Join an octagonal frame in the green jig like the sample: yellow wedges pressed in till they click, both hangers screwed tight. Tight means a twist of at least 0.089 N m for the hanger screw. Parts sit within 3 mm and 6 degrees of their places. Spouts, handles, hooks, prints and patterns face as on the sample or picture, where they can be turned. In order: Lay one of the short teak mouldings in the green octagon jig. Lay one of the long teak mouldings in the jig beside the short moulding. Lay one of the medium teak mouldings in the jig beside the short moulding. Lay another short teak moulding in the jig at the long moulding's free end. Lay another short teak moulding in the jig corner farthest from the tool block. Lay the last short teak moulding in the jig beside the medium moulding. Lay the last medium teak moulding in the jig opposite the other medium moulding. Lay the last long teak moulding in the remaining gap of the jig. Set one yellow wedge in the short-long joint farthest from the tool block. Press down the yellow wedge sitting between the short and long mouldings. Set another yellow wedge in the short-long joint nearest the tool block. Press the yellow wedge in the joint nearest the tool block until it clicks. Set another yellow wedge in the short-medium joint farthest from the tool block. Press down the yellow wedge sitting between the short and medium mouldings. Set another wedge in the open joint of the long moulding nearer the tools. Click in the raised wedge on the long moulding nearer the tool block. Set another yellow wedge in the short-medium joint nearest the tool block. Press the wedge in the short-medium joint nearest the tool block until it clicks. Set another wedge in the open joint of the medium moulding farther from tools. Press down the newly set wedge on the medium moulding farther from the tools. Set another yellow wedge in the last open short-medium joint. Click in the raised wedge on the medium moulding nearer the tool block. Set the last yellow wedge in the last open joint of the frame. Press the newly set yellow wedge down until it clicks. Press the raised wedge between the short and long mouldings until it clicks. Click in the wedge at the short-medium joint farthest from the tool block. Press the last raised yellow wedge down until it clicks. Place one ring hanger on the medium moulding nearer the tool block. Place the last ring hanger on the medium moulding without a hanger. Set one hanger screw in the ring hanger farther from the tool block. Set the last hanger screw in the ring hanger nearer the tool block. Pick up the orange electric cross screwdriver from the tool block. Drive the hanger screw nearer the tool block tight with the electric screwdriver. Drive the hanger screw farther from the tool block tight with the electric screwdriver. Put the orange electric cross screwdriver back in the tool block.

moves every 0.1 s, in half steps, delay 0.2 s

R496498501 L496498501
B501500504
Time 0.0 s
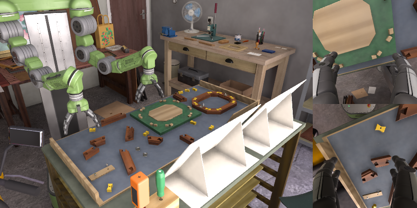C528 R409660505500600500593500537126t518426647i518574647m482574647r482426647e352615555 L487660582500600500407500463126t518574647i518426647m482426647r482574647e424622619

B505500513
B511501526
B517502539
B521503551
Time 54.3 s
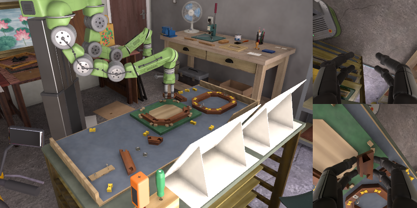C528 R517665599500600508507492599034t518475646i518525646m482525646r482474646e442617578 L483663731503600507544492590050t518533647i518467647m482467647r482533647e424624680

hold
hold
hold
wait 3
R498506499
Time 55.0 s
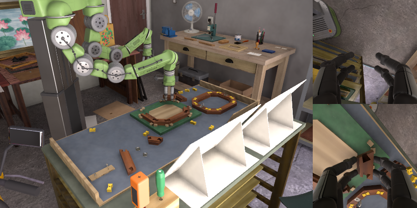C528 R517667599501600509508491599034t518475646i518525646m482525646r482474646e442619577 L483663731503600507544492590050t518533647i518467647m482467647r482533647e424624680

R498512499
R498518499
R498518499
R498518499
R498514499
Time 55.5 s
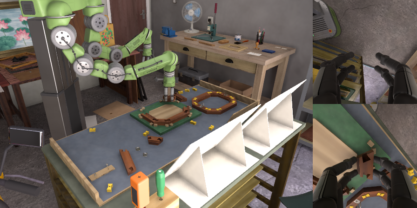C528 R517670599500600509508491599034t518475646i518525646m482525646r482474646e442620577 L483663731503600507544492590050t518533647i518467647m482467647r482533647e424624680

R498510501
R498506501
R498504501
R496506499
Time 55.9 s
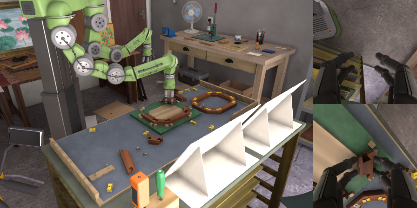C528 R517673599500600509508491599034t518475646i518525646m482525646r482474646e441621577 L483663731503600507544492590050t518533647i518467647m482467647r482533647e424624680

hold
hold
hold
R498500499t500507498i500490498m500490498r500510497
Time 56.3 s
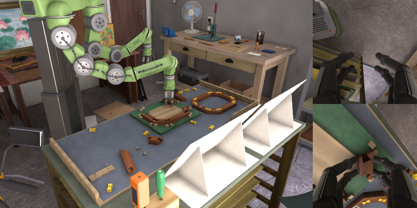C528 R517674599500600509508491599034t518475646i518525646m482525646r482474646e441622577 L483663731503600507544492590050t518533647i518467647m482467647r482533647e424624680

Rt500501500i500499500m500499500r500501500
R498500499t500499500i500501500m500501500r500499500
Rt500498500i500502500m500502500r500499500
Rt500498500i500502500m500502500r500498500
Rt500498500i500503500m500502500r500498500
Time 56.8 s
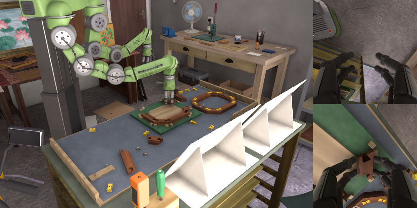C528 R517674599500600509508491599038t518473647i518527646m482527647r482472646e441622577 L483663731503600507544492590050t518533647i518467647m482467647r482533647e424624680

Rt500493500i500507500m500506500r500493500
Rt500492500i500508500r500492500
Rt500492500i500506500m500505500r500492500
Ri500502500r500493500 L499496496i500501500m500501500r500499500
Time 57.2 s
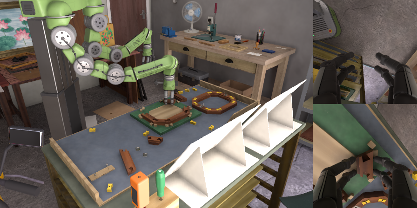C528 R517674599500600509508491599046t518469647i518531646m482530647r482470646e441622577 L483663731503600507544492590050t518533647i518467647m482467647r482533647e424624680

R497488497 L503488489500502500500t500496500i500507499m500507499r500494499
R497476497t500499500r500498500 L508482477t500499500i500502500m500502500r500498500
R498464492500500500500t500505500i500494500m500494499r500507500 L517484458500506500500
R496462485t500511498i500486497m500486497r500516498 L526492437498510501500m500498500
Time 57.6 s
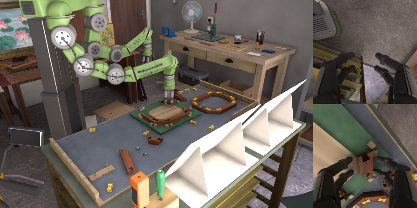C528 R517673599500600509508491599055t518463647i518535646m482534647r482462646e441621578 L483662730503600507544492589046t518531647i518469647m482470647r482531646e424624680

R491472467500502500500t500501500i500499500m500500499r500501500 L537496415499514502500r500501500
R486486448t500499501i500504501m500505501r500498501 L547496398499516502500
R479496423500504500500t500496501 L551498384499516502500
R475498403500504500500 L555498381498518501500
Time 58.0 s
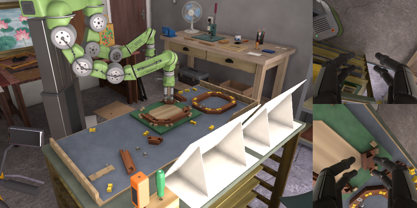C528 R516667595501600509509491599042t518469646i518527645m482527645r482471646e441620576 L490661716503600506551493586046t518532647i518469647m482469647r482531647e425623676

R471498386500506500500i500502500r500499500 L554498379496518501500
R469498378498506501500 L554498379496518501500
R468500376498506501500 L555498381496518501500
R468500376 L556498381496518501500
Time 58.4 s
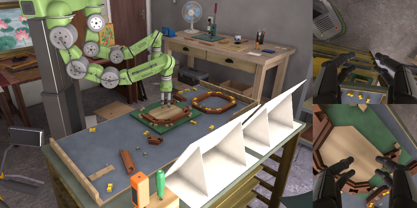C528 R511667575501600509512491599051t518466647i518534647m482533647r482466647e436623568 L501661692502600505561495579046t518532647i518469647m482469647r482531647e429623670

R467500374500506500500 L556498381496518501500
R470498376498506501500e483488455 L555498381496518499500
R468500376498506501500 L555498383496520499500
R468498376498506501500 L555498383496520499500
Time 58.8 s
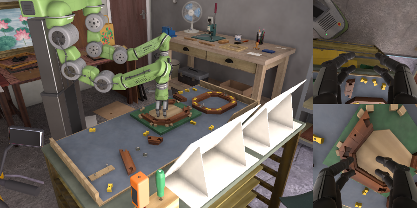C528 R505667549502600509516491598052t518466647i518534647m482533647r482466647e430624558 L513661668501600503571497571046t518532647i518469647m482469647r482531647e438621664

R466500377 L555498383498518501500
R469498380500506500500 L555500383498516499500
R473500393 L550512397496516499500
R478500411498504501500 L543526414496514499500
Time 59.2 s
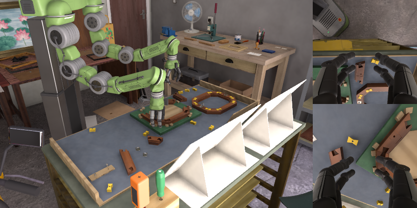C528 R498667524502600508520491598052t518466647i518534647m482533647r482466647e428622549 L524661643500600502580499561047t518532647i518469647m482469647r482531647e449618656

R483508436 L531540438496510499500
R487518460498502501500 L520546459498506499500
R490522480 L509540481498504499500
R495516495 L505526495
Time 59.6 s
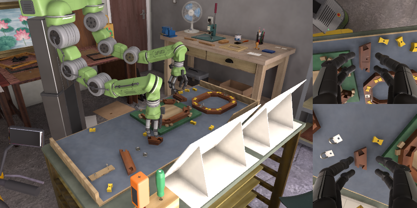C528 R494669507502600509522491597052t518466647i518534647m482533647r482466647e428620541 L532667626499600501585501553047t518532647i518469647m482469647r482531647e459616647

R496510501
L499502504
L497500503499500498500
hold
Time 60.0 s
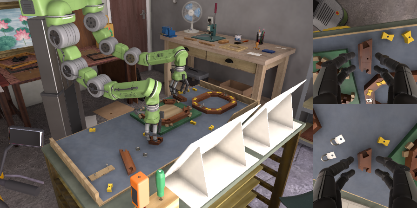C528 R494672505502600508523492597052t518466647i518534647m482533647r482466647e427622540 L534672624499600500585501552047t518532647i518469647m482469647r482531647e460617646

L499498502
hold
hold
R499496502 L499498504
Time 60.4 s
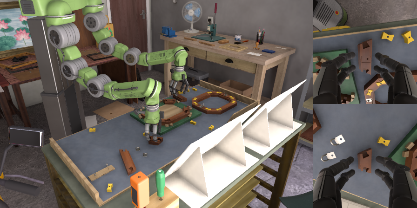C528 R494672505502600508523492597052t518466647i518534647m482533647r482466647e427622540 L534672624500600500585500552047t518532647i518469647m482469647r482531647e459618646

R499496504 L500498506
hold
hold
R499498502
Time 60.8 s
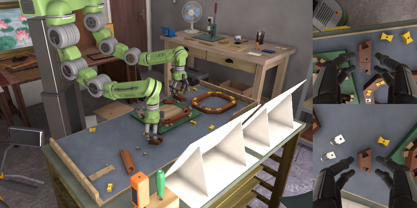C528 R494672505502600508523492597052t518466647i518534647m482533647r482466647e427622540 L534672625500600500585500552047t518532647i518469647m482469647r482531647e460618646

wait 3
R498508501500502500500
R498518501
R498522501
R500518500
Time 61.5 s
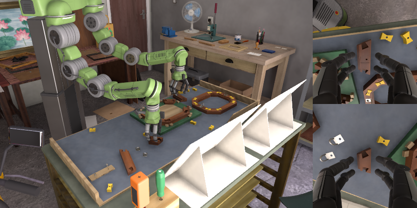C528 R494673505502600508523492597052t518466647i518534647m482533647r482466647e427622540 L534672625500600500585500552047t518532647i518469647m482469647r482531647e460618646

R500516500
R499516502
R497510503
hold
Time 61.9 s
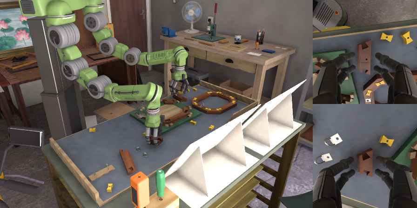C528 R494678505502600508523492597052t518466647i518534647m482533647r482466647e427624540 L534672625500600500585500552047t518532647i518469647m482469647r482531647e460618646

hold
hold
R498502501t500506500i500494500m500494500r500506500
R498504501502500499500t500511500i500489500m500489500r500511500
Rt500504499i500494499m500494499r500506499
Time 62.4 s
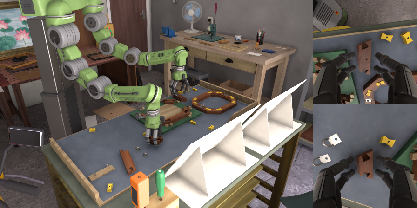C528 R494679505502600508523492597052t518466647i518534647m482533647r482466647e427624540 L534672625500600500585500552047t518532647i518469647m482469647r482531647e460618646

Rt500501500i500498500m500499500r500501500
R499498502t500503499i500496499m500496499r500503499
Rt500509498i500488497m500488497r500512497
R499496502t500514496i500481494m500480494r500520494
